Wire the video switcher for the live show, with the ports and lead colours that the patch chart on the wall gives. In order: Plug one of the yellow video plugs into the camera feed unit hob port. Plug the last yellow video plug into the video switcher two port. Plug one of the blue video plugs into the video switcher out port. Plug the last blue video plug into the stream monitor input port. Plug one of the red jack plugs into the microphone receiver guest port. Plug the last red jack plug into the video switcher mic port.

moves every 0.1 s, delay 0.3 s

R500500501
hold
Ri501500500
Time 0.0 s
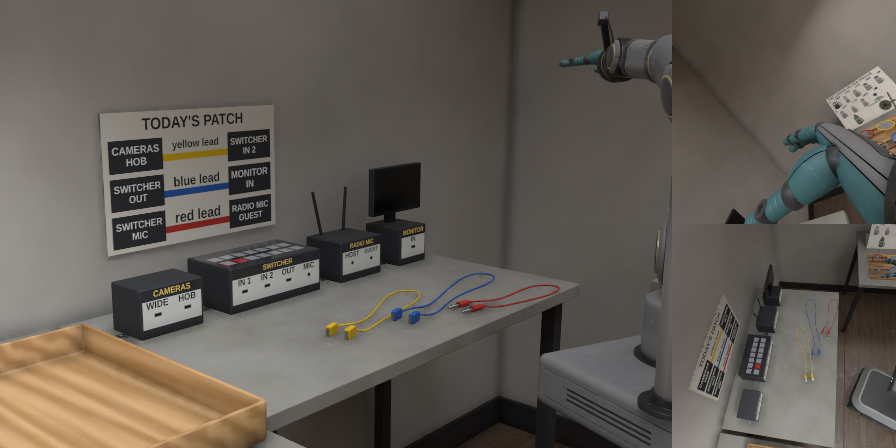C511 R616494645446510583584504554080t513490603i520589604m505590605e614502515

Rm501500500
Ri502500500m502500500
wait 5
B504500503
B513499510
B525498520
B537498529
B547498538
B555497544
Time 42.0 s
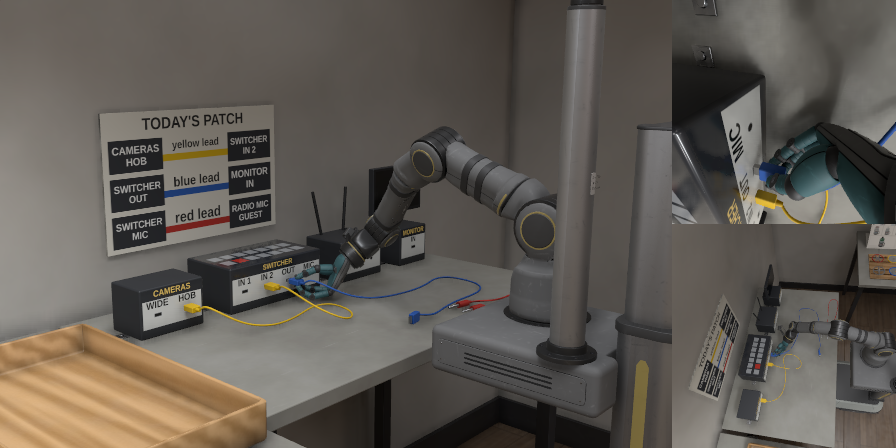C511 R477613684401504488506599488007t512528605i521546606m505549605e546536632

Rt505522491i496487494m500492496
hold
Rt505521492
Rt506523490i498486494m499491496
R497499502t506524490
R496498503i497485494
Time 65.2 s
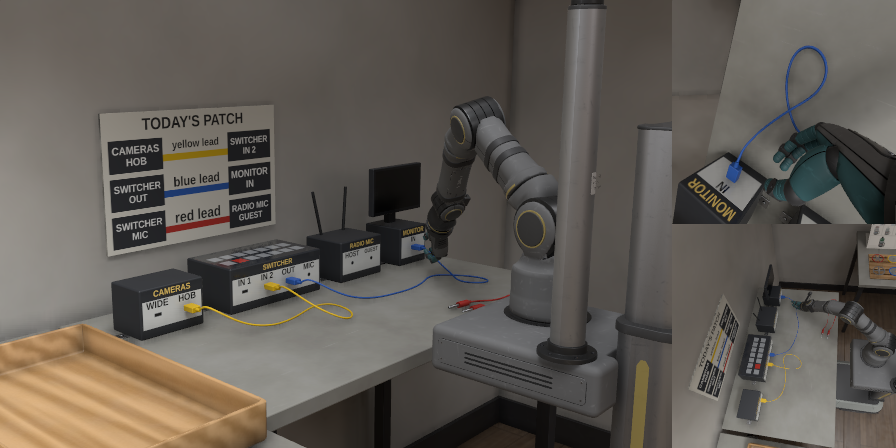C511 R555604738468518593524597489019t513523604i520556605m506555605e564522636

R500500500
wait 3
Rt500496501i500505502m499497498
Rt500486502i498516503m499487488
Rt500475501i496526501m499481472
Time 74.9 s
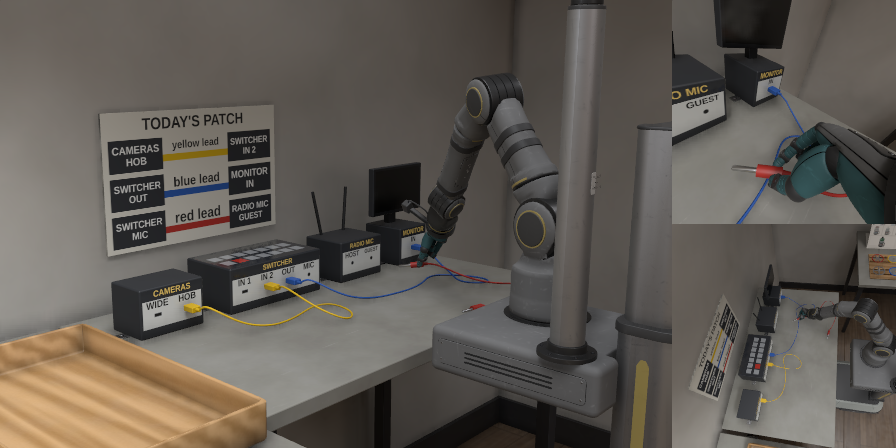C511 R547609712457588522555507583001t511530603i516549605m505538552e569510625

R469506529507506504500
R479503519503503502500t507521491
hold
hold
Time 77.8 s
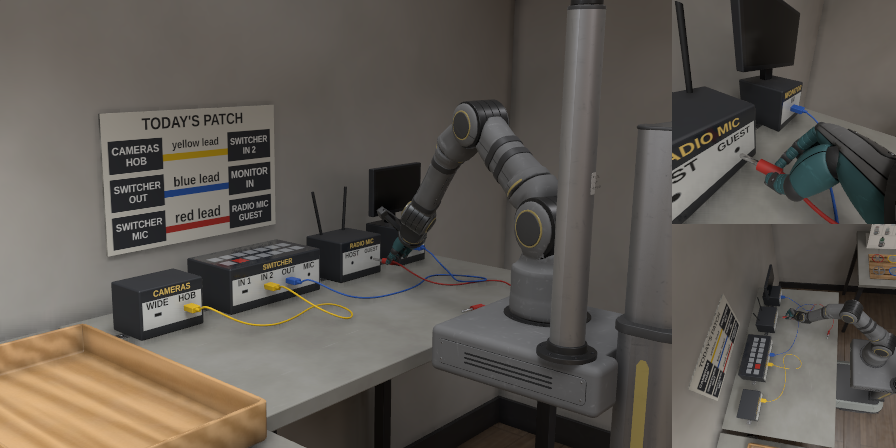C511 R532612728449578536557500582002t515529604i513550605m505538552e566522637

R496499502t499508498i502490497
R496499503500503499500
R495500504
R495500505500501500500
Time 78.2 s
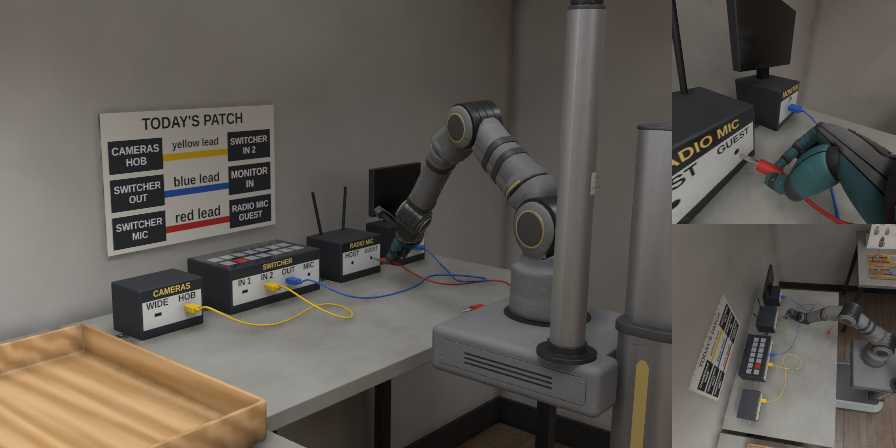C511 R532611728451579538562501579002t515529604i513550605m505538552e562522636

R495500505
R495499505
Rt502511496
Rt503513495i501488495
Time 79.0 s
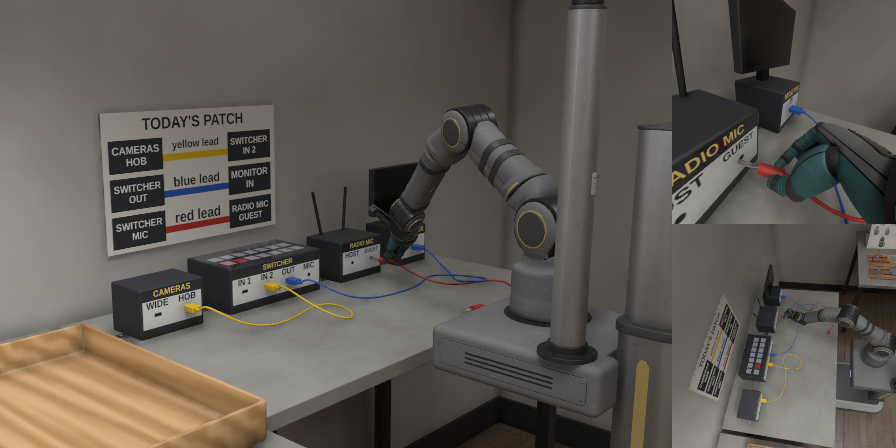C511 R530611730453579539564500577002t512529604i513549605m505538552e560524636

Rt506520492
Rt506516494i499481492
Rt509519493i503480491
Rt509520492i503479490
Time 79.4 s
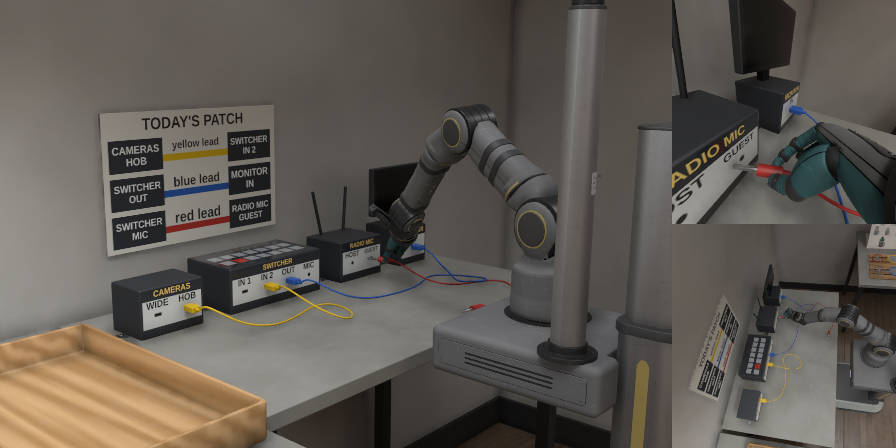C511 R530611730453579539564500577001t511530603i518549605m505538552e560524636

hold
Rt509521491
R500501500
R502501498
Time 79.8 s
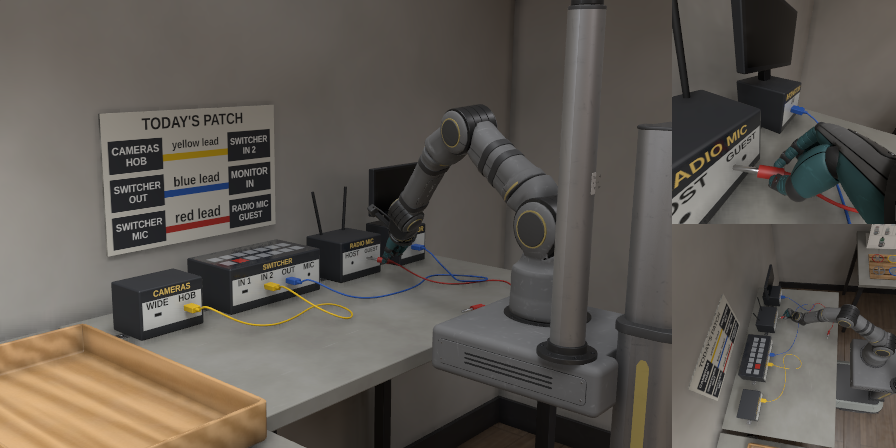C511 R529611730453579539564501577001t510530604i514549605m505538552e560524636

R504501496t510521491
R506500494t510518493i502482492
R506499494t508512496i500488496
Rt503509497i500492497
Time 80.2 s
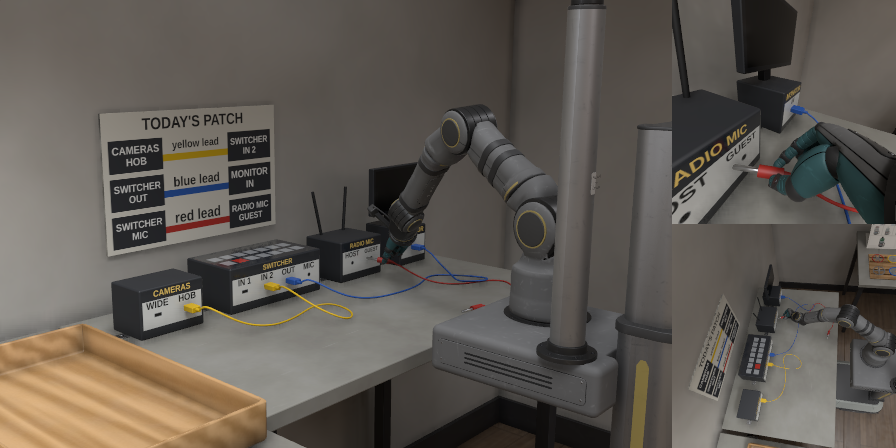C511 R529611730453579539564500577001t511530604i515549605m505538552e560524636

Rt498509497
hold
R501500500t497508498
hold
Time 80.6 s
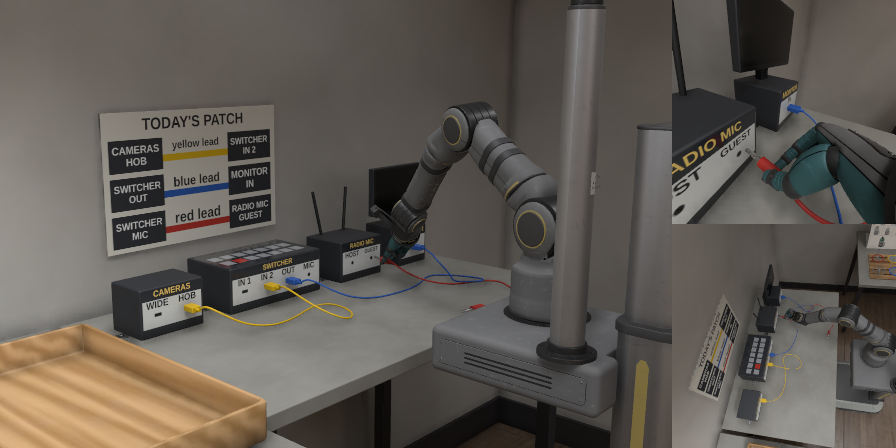C511 R531611728453579539564500577001t519529604i513549605m505538552e561523635

hold
hold
R501500500498498498500
R501499500497496496500
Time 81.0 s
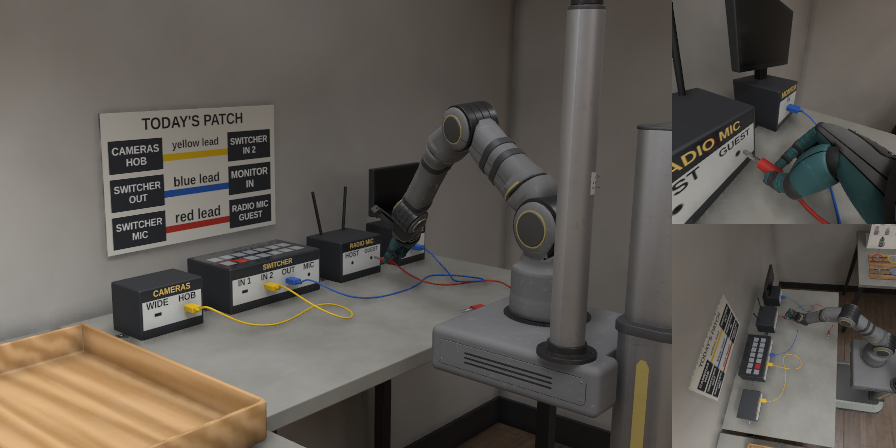C511 R531611728453579539564500577002t517529604i513550605m505538552e561523635

R502499500496494495500
R502499500496494496500
R501499500497496497500
Rt498509497i501490497
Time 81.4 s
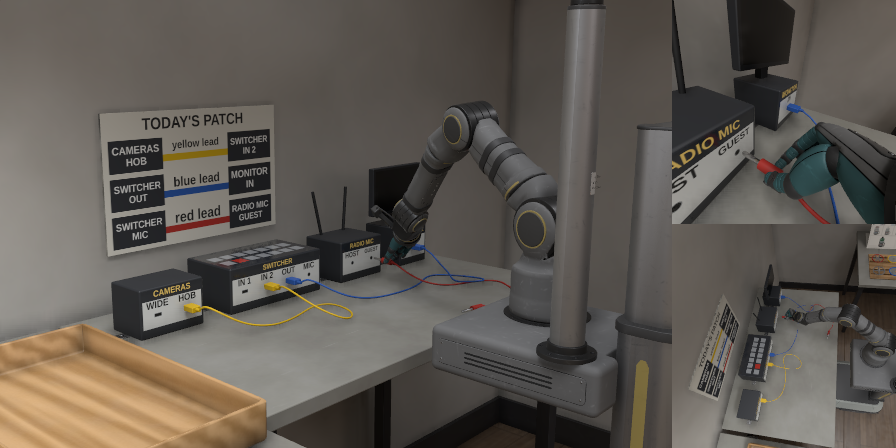C511 R531611728453580537563501578002t516529604i513550605m505538552e561523635

hold
hold
hold
hold
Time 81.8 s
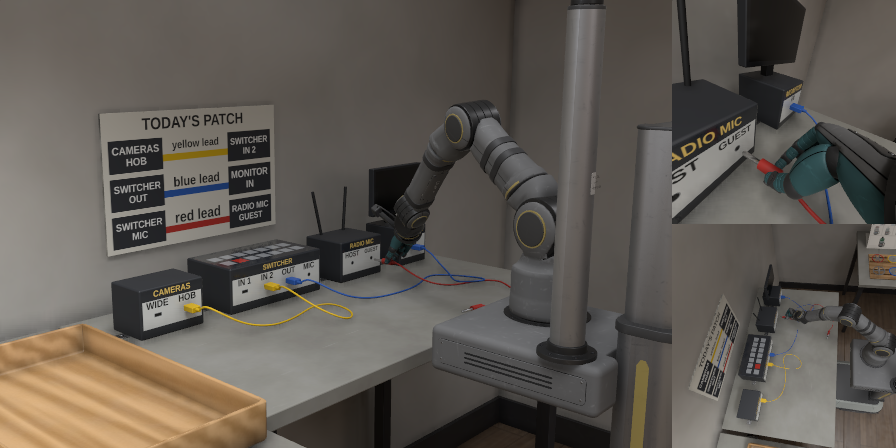C511 R532611728455583532559501581002t516529604i513550605m505538552e562522635

R500499501500502501500
R499498501500505501500
R499498501501507501500
R498499500501508501500
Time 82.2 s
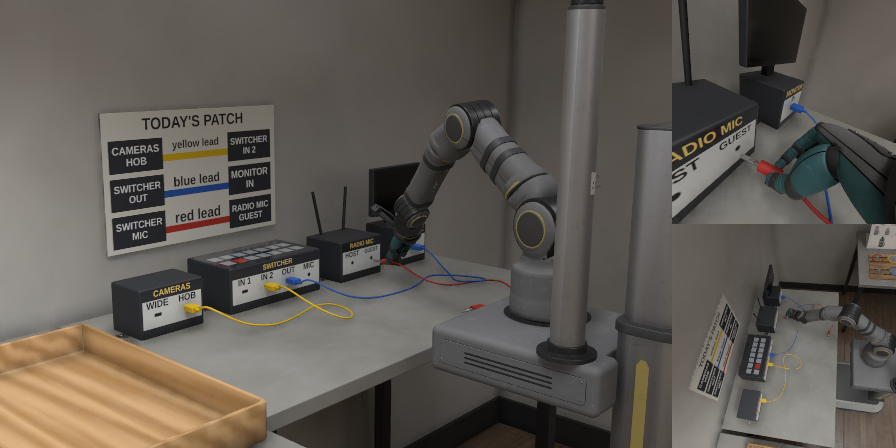C511 R532611728455584532559501581002t515529604i513550605m505538552e562522635

R497499501
R496499503500504500500
R496499505
R495500505
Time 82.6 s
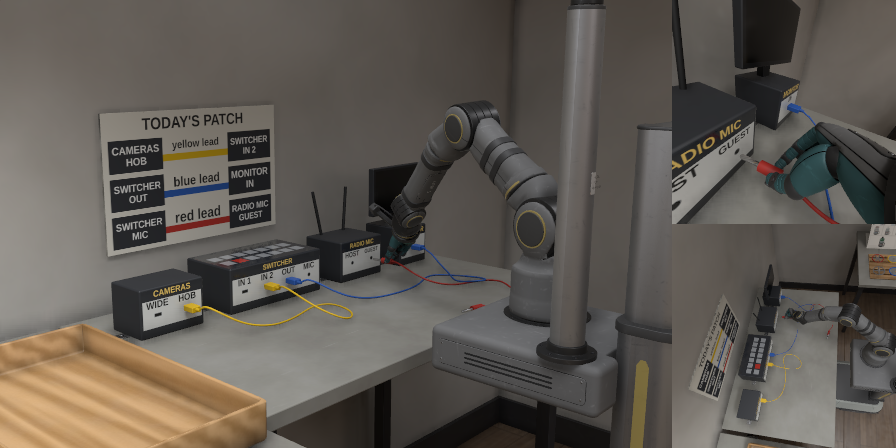C511 R531611728456583535563501577002t514529604i513550605m505538552e561523635

R495500505
R495500505
hold
hold
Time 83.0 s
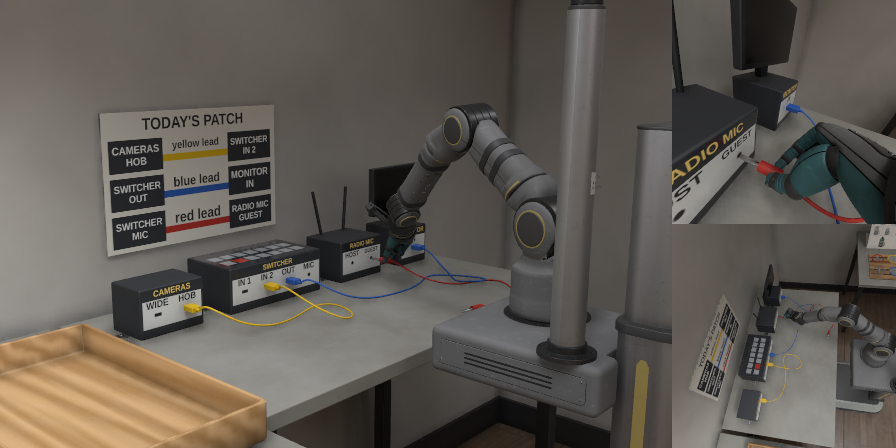C511 R530611729457583536566501575002t514529604i513550605m505538552e561524636

hold
hold
R498499501
R496499503
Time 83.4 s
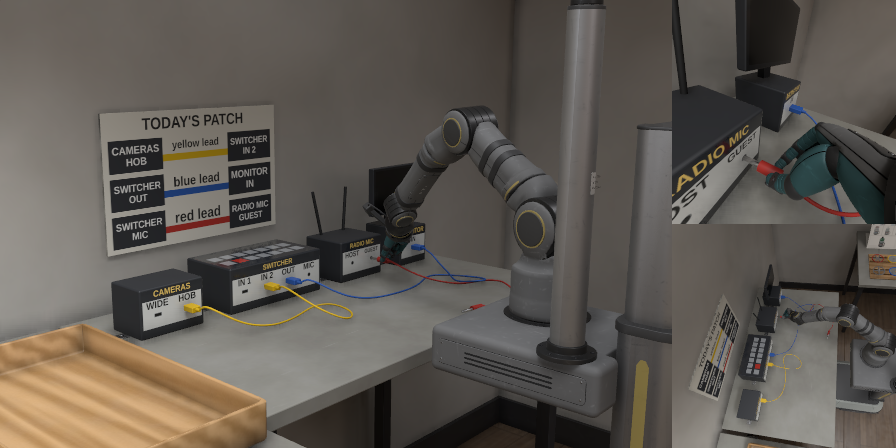C511 R529611730457583536566501575002t514529604i513550605m505538552e561525637

R495499505
R494499506
R494499506
R493500506t501511496i502487495
Rt503513495i503485494
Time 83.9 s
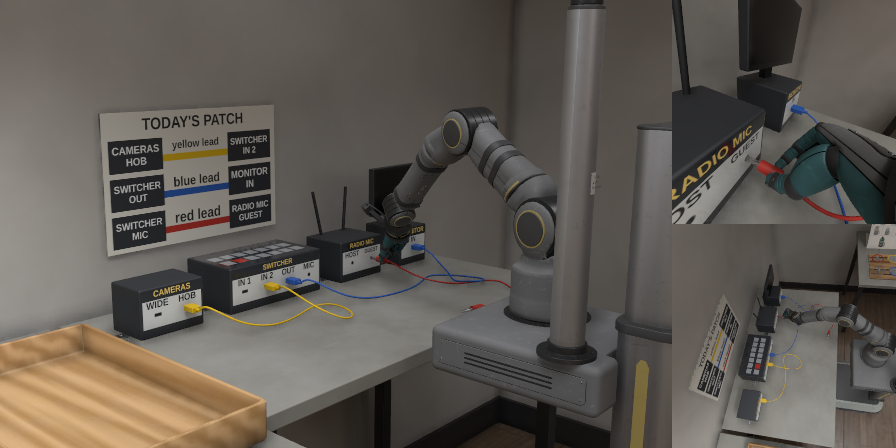C511 R528611731457583536566501575002t514529604i513550605m505538552e561526637

Rt504515494i503483493
R497500502t504517493i503482492
Rt504519492i504480491
Rt504520492i503479490
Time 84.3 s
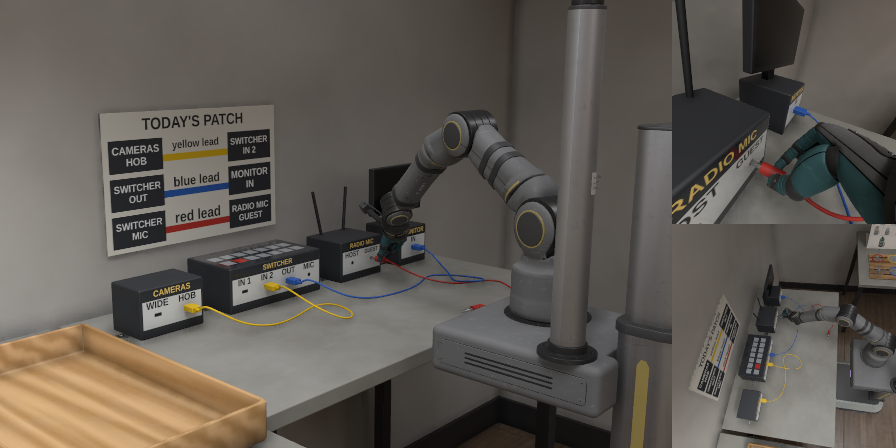C511 R527610733458583536566501575001t512529604i513549605m505538552e561527639

hold
hold
R500500500t503512496i502489496
R501499500t500501500i500499500
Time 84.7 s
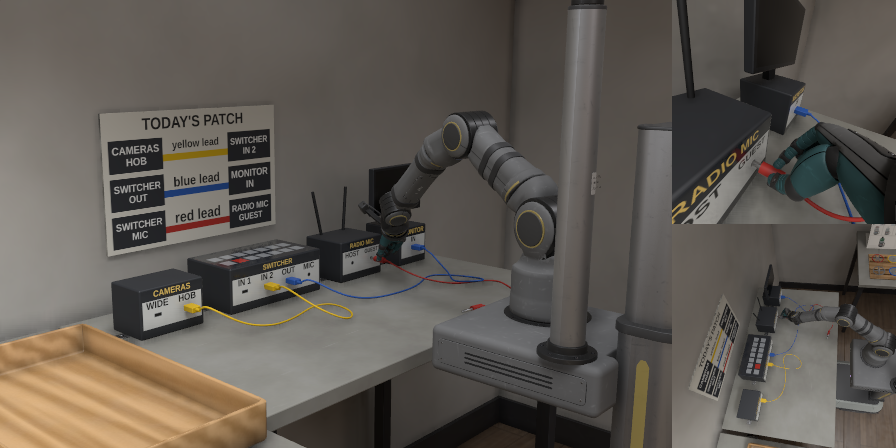C511 R526610733458583536566501575000t512530604i514548605m505538552e561527639

Rt500499500i500501500
R502500499t500499500i500501500
R505501497t501498499i500501499
R508503495i500501500
R511504493i500501500
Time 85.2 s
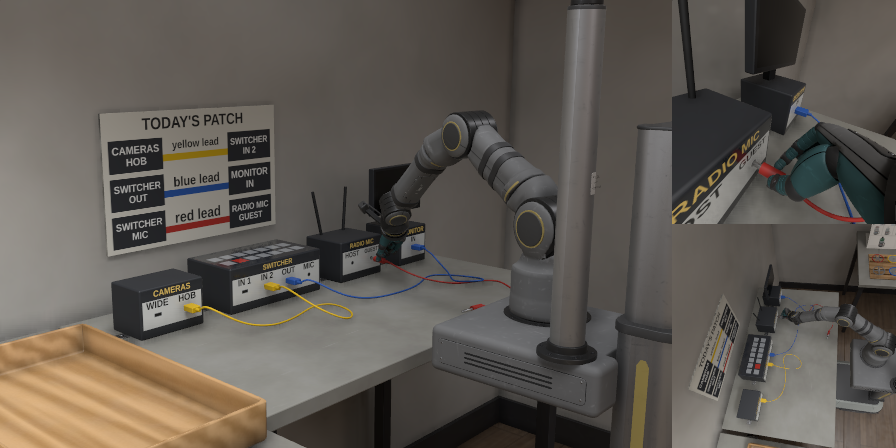C511 R526610733457583536566501575003t511528604i513550605m505538552e561527639

R512504492t501501501i500500501m500499510
R509503494t500498501i500497501
R504501497i500496500
R500500499i500494500
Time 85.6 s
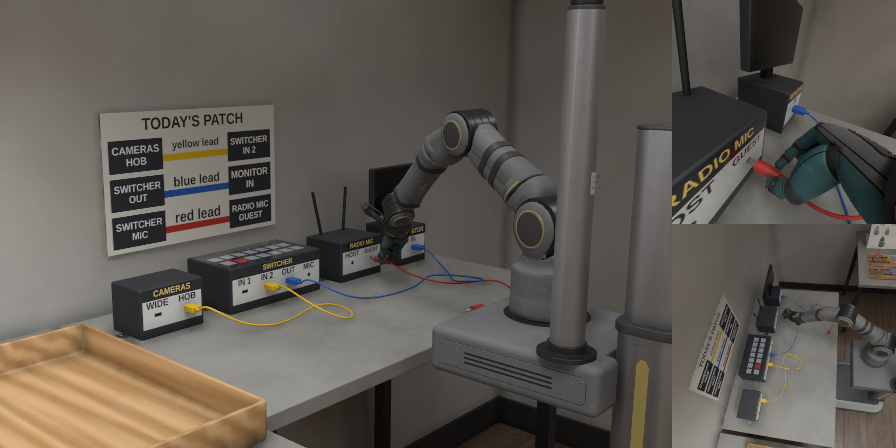C511 R529611731457583536566501575006t513526604i513551605m505538553e561525637

Ri501494499
R498499500t500499500i501494499
R497499500t501508499i501494498
R496499502t501514496i502489495m500500497
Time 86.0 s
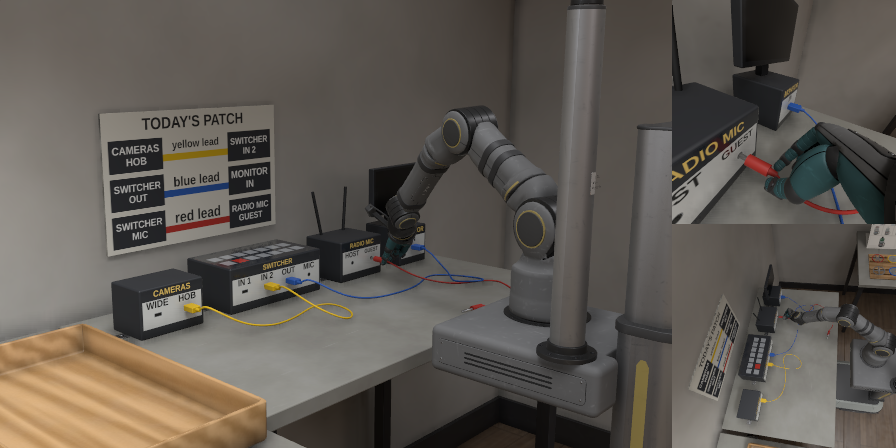C511 R530612730457583536566501575005t512525604i513548606m505537562e561525637

R494500503t502519494i503484492
R493500505i503484492
R491500506m500500497
R490499507i503484493
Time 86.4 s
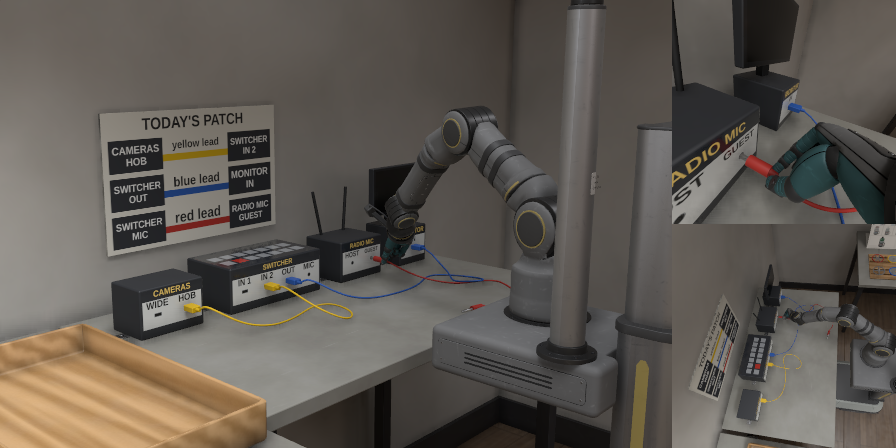C511 R530612730458583536566501575000t513528604i514544605m505537562e561525637

R488499508m500500497
R487500508m500500497
R488500508
R490500506
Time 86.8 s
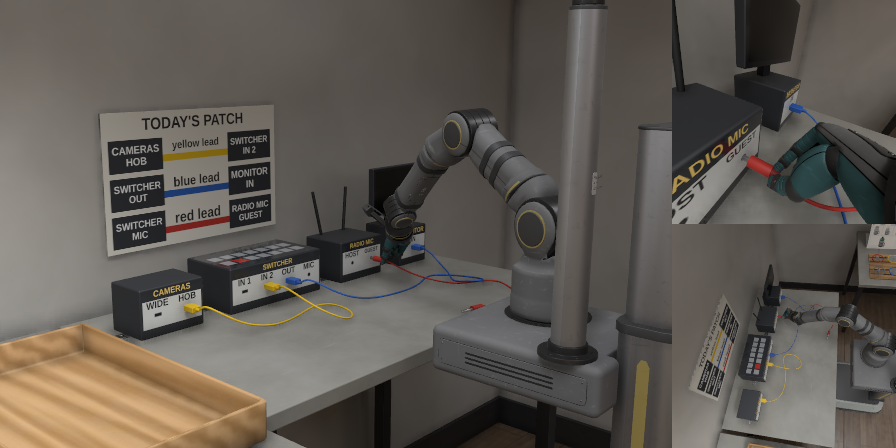C511 R529612731458583536567501575000t511529604i514543605m505537558e561526638

Rt503516494i503483492m500500498
hold
hold
hold
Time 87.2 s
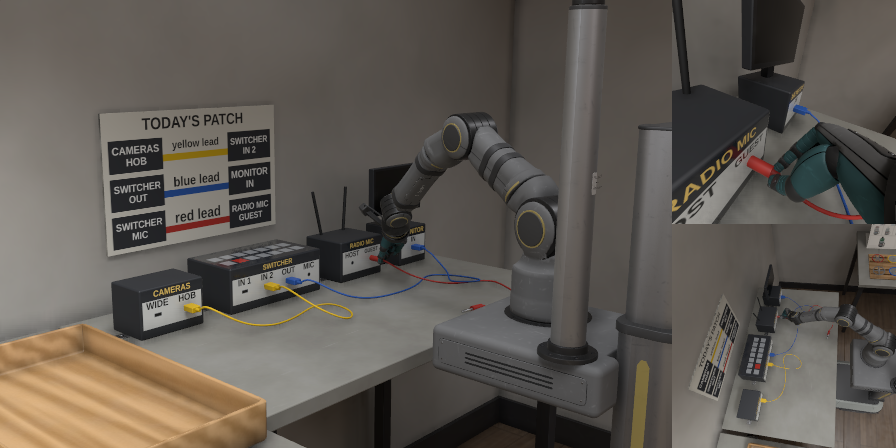C511 R527612733458583536567501574000t511529604i514543605m505537555e561528639

R495500501m500501499
R497500499
R500500497
R501499496
R501499496
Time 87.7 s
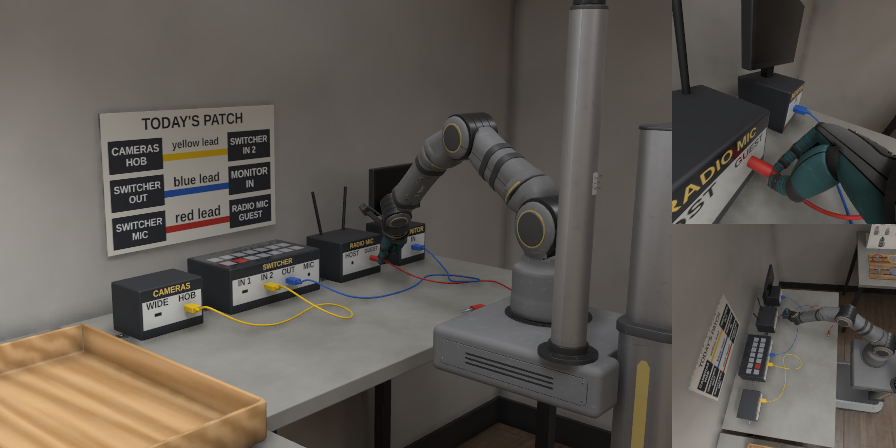C511 R527612733458583536567501575000t511529604i514544605m505537553e561528639

hold
hold
hold
hold
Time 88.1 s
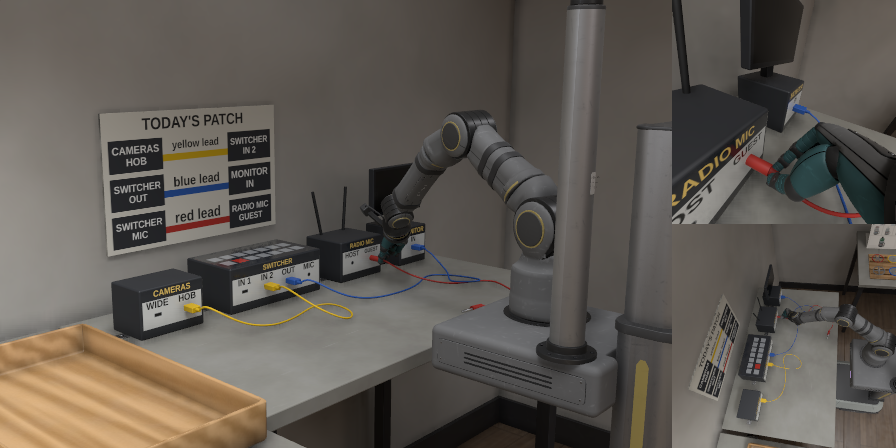C511 R528612732458583536566501575000t514530604i515544605m505538553e561527638

R500499499t500514495i502485493m500500501
R499499500t499505498i500495497m500499504
Rt499496501i499508500m500499507
Rt499493501i499512500m500499507
Rt499492501i499512500m500500504
Ri499507500m500500502
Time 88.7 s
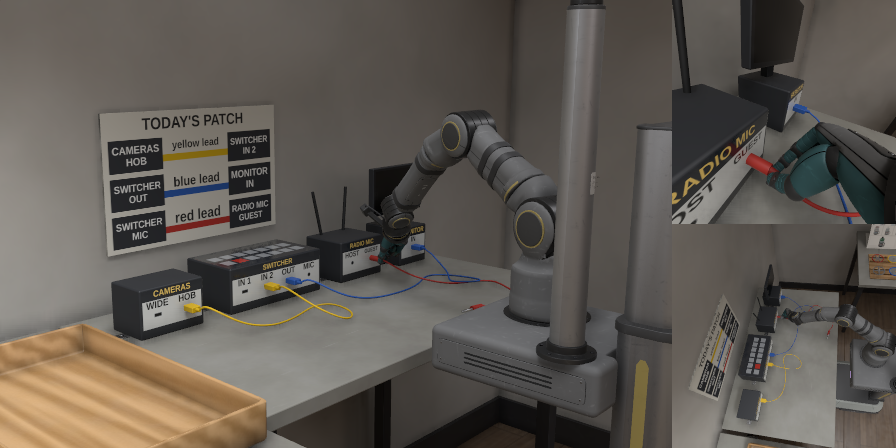C511 R527612732457583536566501575000t514530604i514545605m505537555e561527638

Rt500498500m500500502
hold
R501498499
R505491496i500499500
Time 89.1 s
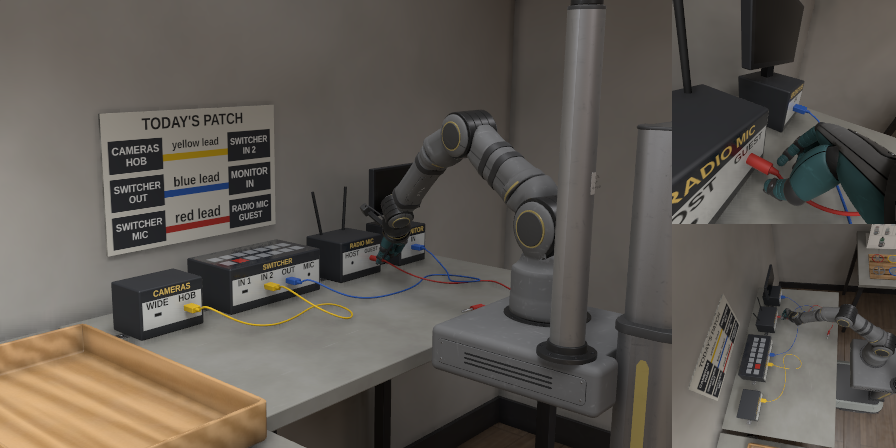C511 R527612732457583536566501575012t513522605i513557605m506537561e561527638

R509482492t500498500i500501500
R514475489500499500500
R518470486499496500500
R524467480498489499500
R530466473498481499500
